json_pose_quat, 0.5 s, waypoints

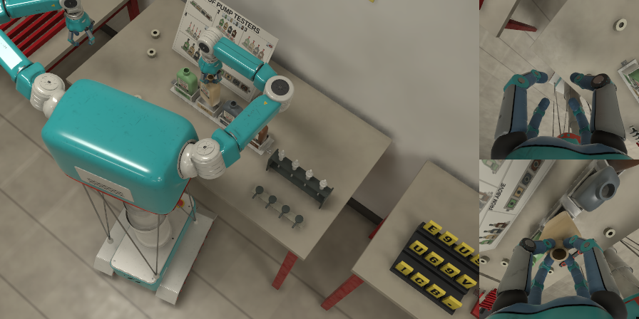R 426 -105 213, -1 1 -100, -96 28 1, 21, tips 0 -17 123, 17 0 123, 0 17 123, -17 0 123. L 350 363 279, -1 1 -100, 97 -24 -1, 50, tips 0 31 123, 32 0 123, 0 -32 123, -31 0 123. Base. Camera -539 -561 1796, 40 13 -91, 39 -92 4
{"right": {"position": [0.426, -0.105, 0.213], "rotation": [0.000, -0.599, 0.801, 0.005], "gripper": 0.021, "thumb": [0.000, -0.017, 0.123], "index": [0.017, 0.000, 0.123], "middle": [0.000, 0.017, 0.123], "ring": [-0.017, 0.000, 0.123]}, "left": {"position": [0.350, 0.363, 0.279], "rotation": [0.006, -0.787, -0.616, 0.002], "gripper": 0.050, "thumb": [0.000, 0.031, 0.123], "index": [0.032, 0.000, 0.123], "middle": [0.000, -0.032, 0.123], "ring": [-0.031, 0.000, 0.123]}, "base": [0.000, 0.000, 0.000]}

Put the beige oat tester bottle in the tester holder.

{"right": {"position": [0.426, -0.103, 0.203], "rotation": [0.004, -0.607, 0.794, 0.004], "gripper": 0.006, "thumb": [0.000, -0.001, 0.114], "index": [-0.007, 0.000, 0.109], "middle": [0.000, -0.006, 0.109], "ring": [0.006, 0.000, 0.109]}, "left": {"position": [0.350, 0.362, 0.279], "rotation": [0.007, -0.787, -0.616, 0.002], "index": [0.031, 0.000, 0.123], "ring": [-0.032, 0.000, 0.123]}}
